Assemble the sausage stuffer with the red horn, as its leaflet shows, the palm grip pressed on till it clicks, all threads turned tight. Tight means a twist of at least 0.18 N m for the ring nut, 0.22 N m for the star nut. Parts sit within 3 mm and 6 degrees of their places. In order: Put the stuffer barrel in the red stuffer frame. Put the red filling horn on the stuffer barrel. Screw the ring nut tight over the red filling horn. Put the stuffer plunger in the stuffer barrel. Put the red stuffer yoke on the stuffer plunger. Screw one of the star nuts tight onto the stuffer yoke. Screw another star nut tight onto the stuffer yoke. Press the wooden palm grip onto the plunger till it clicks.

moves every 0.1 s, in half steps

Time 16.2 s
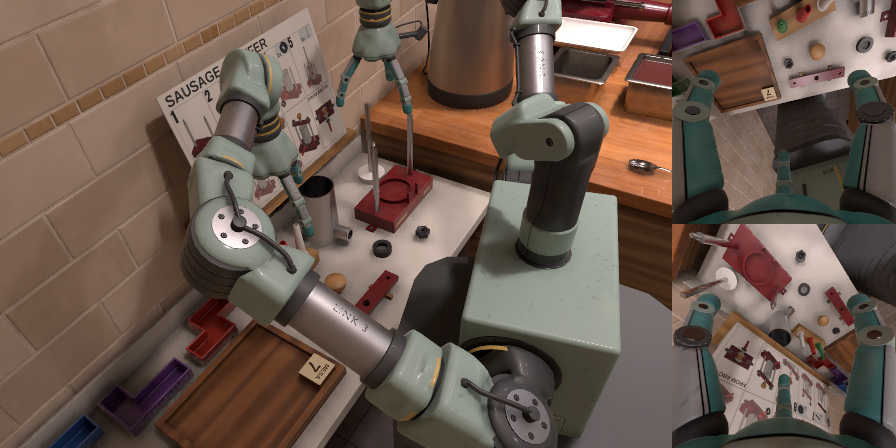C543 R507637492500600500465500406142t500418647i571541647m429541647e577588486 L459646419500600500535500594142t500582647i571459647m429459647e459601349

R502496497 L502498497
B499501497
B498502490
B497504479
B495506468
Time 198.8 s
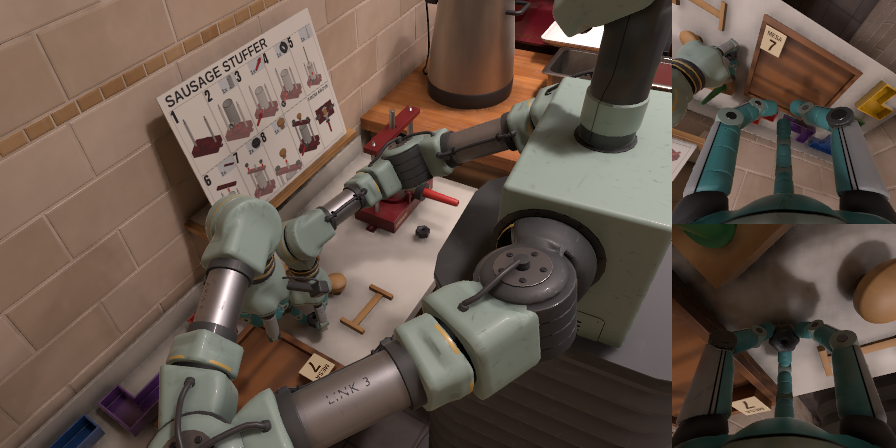C543 R464727420500600500600500499027t500480646i519511646m481512646e521659461 L454668375493599513534515407017t500517646i514491646m486492646e456623298

R504464501
R503458499
R502460501
R502466501
R503476502
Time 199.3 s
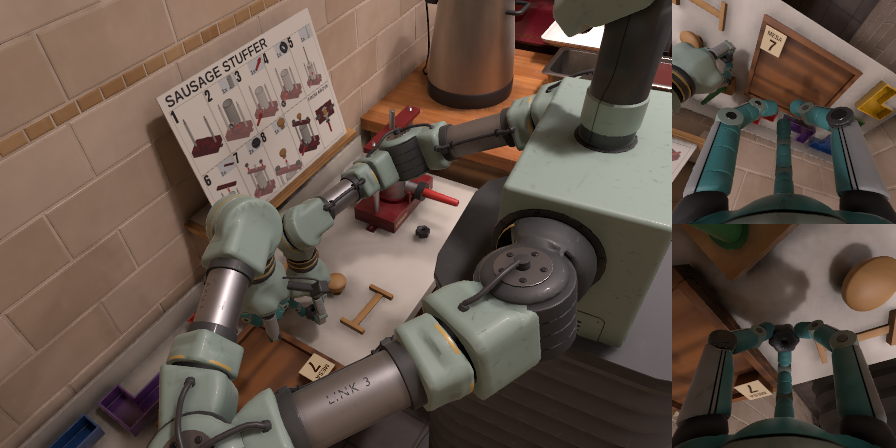C543 R464720419500600500600500499027t500480646i518511646m481512646e520655464 L455668375493599513534515407017t500517646i514491646m486492646e456623298

R504484501
hold
hold
hold
R510486514
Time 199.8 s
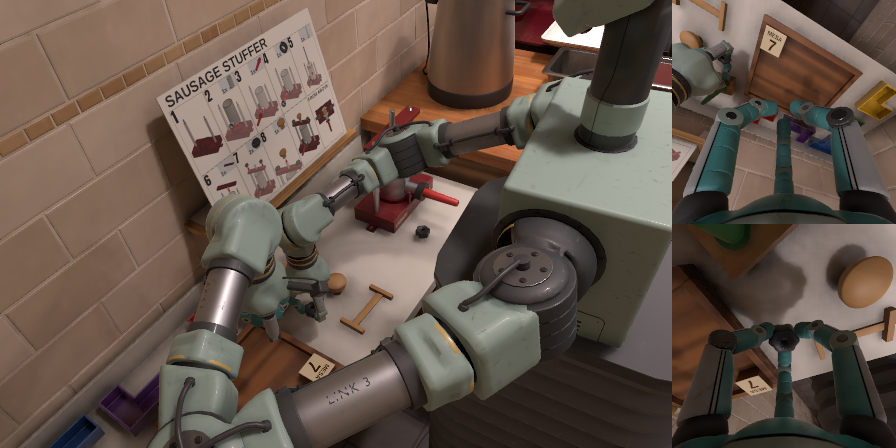C543 R464718420500600500600500499027t500480646i518511646m481512646e519654464 L454668375493599513534515407017t500517646i514491646m486492646e456623298

R517472528499498497500
R532450553497498493500
R542434567497496491500
R550420584498494489500
R552414588498492489500
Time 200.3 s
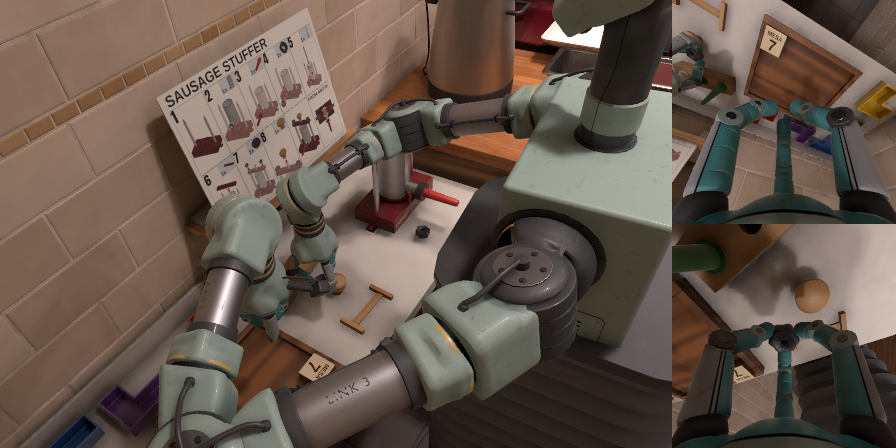C543 R472707432505600499600495502027t500480646i518511646m481512646e523648476 L455668375493599513534515407017t500517646i514491646m486492646e456623298

R552408591497492491500i476484484m524483484
R551406589497490491500
R551406589496488492500
R550406591496486492500e546440567
R550408594496482495500
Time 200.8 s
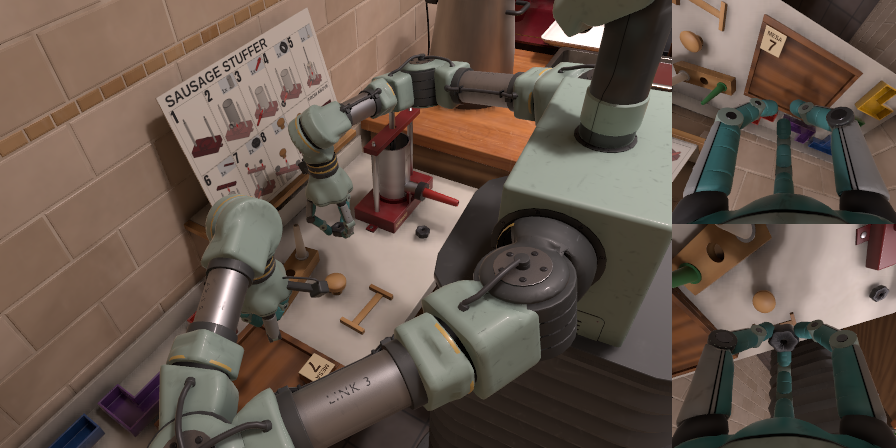C543 R481689449510599497599490509027t500479646i518511646m481511646e532633493 L455668375493599513534515407017t500517646i514491646m486492646e456623298

R549408596498480496500
R549410596498478499500
R548414597497474501500
R550420601498470503500
R550426606497466505500
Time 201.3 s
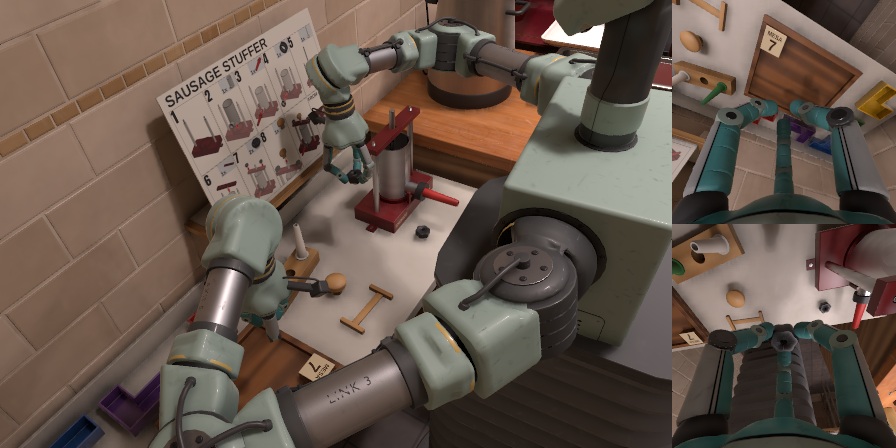C543 R492669472510599497595491529027t500479646i518511646m481511646e546621506 L455668375493599513534515407017t500517646i514491646m486492646e456623298

R550436608499462509500
R549450610501458510500
R544468599502460511500
R537482585502464511500
R526494561503472509500m523482484
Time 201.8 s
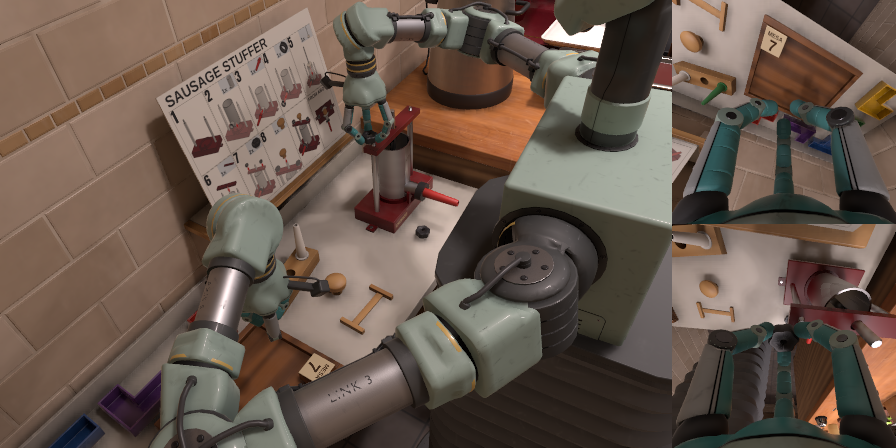C543 R501661493503600499584498554027t500479646i518511646m481511646e563619515 L455668375493599513534515407017t500517646i514491646m486492646e456623298

R519498544502480508500
R512500525501488506500
R507498514501492503500
hold
Ri477484485
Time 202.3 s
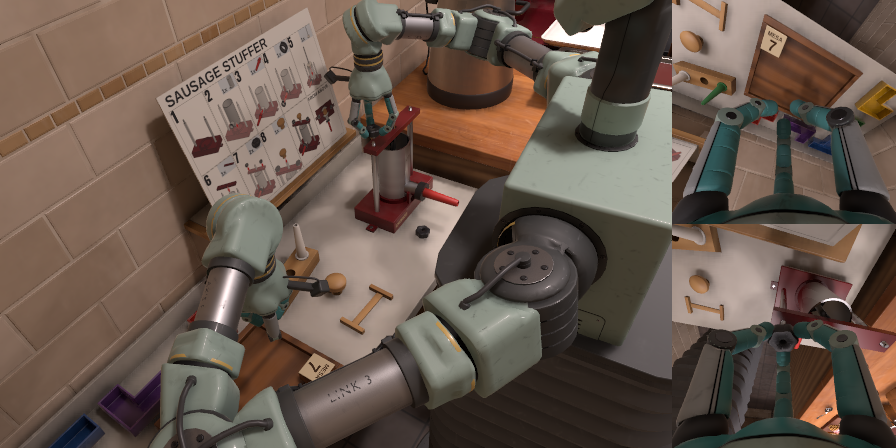C543 R503662498500600499579500561027t500479647i518511646m480510646e568622517 L455668375493599513534515407017t500517646i514491646m486492646e456623298

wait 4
R502498497
hold
hold
R501498498
hold
hold
R501508498498500499500i478484486
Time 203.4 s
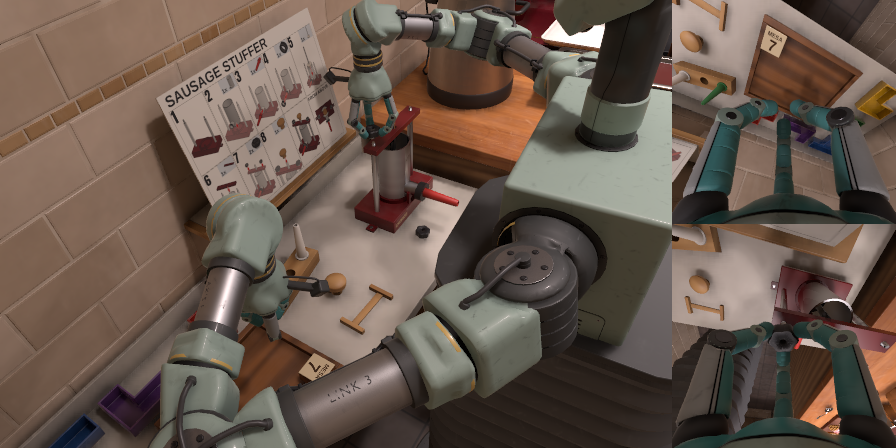C543 R503662498500600499579500561027t500479647i518510646m481510646e568622517 L455668375493599513534515407017t500517646i514491646m486492646e456623298

R502518497497500498500
R501520498
R501514498
hold
R502500497
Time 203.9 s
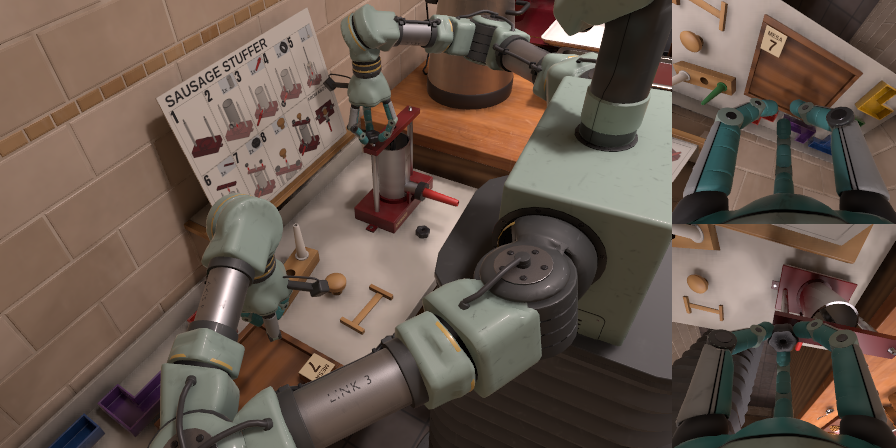C543 R502665498501600498579500561027t500479647i518510646m481510646e568625516 L455668375493599513534515407017t500517646i514491646m486492646e456623298

hold
R505498496
R506500499
R506500502
R505500503
